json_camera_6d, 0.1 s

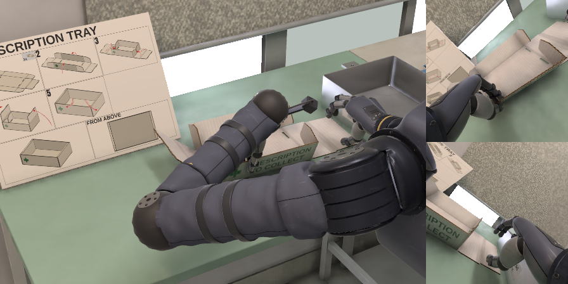R 281 -34 1554, -31 31 90, -36 -91 19, 51, tips 15 14 124, 24 80 125, 6 80 125, -10 40 66, -22 39 60. L 76 48 1479, 2 84 55, 42 49 -77, 1, tips 15 -38 124, 23 -54 126, 6 -54 125, -10 -40 65, -21 -39 59. Base. Camera 882, -1 -84 -54
{"right": {"position": [0.281, -0.034, 1.554], "rotation": [-0.879, 0.265, -0.397, -0.362, -0.913, 0.191], "gripper": 0.051, "thumb": [0.015, 0.014, 0.124], "index": [0.024, 0.080, 0.125], "middle": [0.006, 0.080, 0.125], "ring": [-0.010, 0.040, 0.066], "little": [-0.022, 0.039, 0.060]}, "left": {"position": [0.076, 0.048, 1.479], "rotation": [0.909, -0.239, 0.341, 0.416, 0.490, -0.766], "gripper": 0.001, "thumb": [0.015, -0.038, 0.124], "index": [0.023, -0.054, 0.126], "middle": [0.006, -0.054, 0.125], "ring": [-0.010, -0.040, 0.065], "little": [-0.021, -0.039, 0.059]}, "base": [0.000, 0.000, 0.000]}

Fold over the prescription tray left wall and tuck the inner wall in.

{"right": {"position": [0.280, -0.034, 1.554], "rotation": [-0.879, 0.265, -0.397, -0.362, -0.913, 0.191], "gripper": 0.051, "thumb": [0.015, 0.013, 0.124], "index": [0.023, 0.080, 0.125], "middle": [0.006, 0.080, 0.125], "ring": [-0.010, 0.040, 0.066], "little": [-0.021, 0.039, 0.059]}, "left": {"position": [0.076, 0.048, 1.479], "rotation": [0.909, -0.239, 0.341, 0.416, 0.489, -0.767], "gripper": 0.000, "thumb": [0.017, -0.057, 0.116], "index": [0.021, -0.043, 0.121], "middle": [0.005, -0.045, 0.120], "ring": [-0.010, -0.040, 0.062], "little": [-0.021, -0.039, 0.056]}, "base": [0.000, 0.000, 0.000]}
